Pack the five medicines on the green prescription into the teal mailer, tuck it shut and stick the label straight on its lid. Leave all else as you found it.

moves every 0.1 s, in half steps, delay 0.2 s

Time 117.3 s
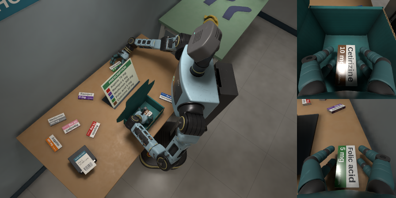C561 R475819493441556442430500572053t519466631i519535631m481535631r481465631e564750489 L534818391546568557578500437063t519540631i519461631m481465630r481535631e556761303

Rt500502500i500497500m500497500r500503500
Rt500505500i500493499m500492499r500508499 Lm500498500
R503494497t500499500i500501500m500499500r500501500 L501496499m500499500
R503482497t500499500 L500480497
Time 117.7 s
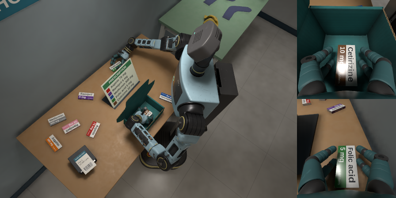C561 R475819493441556442430500572044t519470631i519530631m481533631r481467631e564750489 L534818391546568557578500437064t519540631i519460631m481461631r481539631e556761303

R503464500m500499500r500501500 L499460493
R504444502 L498436491
R510426502m500498499r500502499e549474536 L496416490
R528416507m500497499r500503499e565462544 L496398487
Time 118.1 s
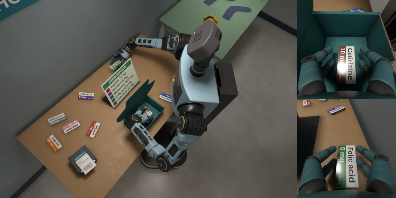C561 R475814493441556442430500572046t519469631i519531631m481533631r481467631e568749491 L534812391545569557578500438064t519540631i519460631m481460631r481540631e556760301

R548412513 L496386484501496499500
R566416521m500497500r500503500 L494396467501484499500
R577422525 L492416447503472497500
R575432526 L489444432503462497500
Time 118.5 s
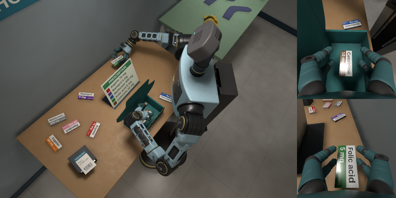C561 R482799496441557443431500572046t519469631i519531631m481533631r481467631e581741499 L532794388543569558580500440064t519540631i519460631m481460631r481540631e555757294

R566444521m500496500r500504500 L485466427503458497500
R542464513 L479482427503456497500
L475490428501456499500
L469494428501456499500
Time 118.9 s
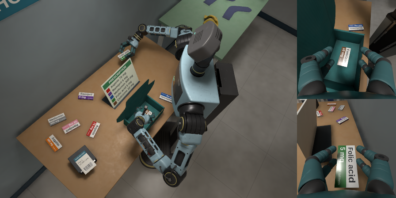C561 R494789500441556443430500572046t519469631i519531631m481533631r481467631e592734502 L529786374526567569594500465064t519540631i519460631m481460631r481540631e564749280

L464496428500456500500
Rm500495499r500505499 L458500427500456500500e543438455
L452502430499454501500
L447508430499454501500
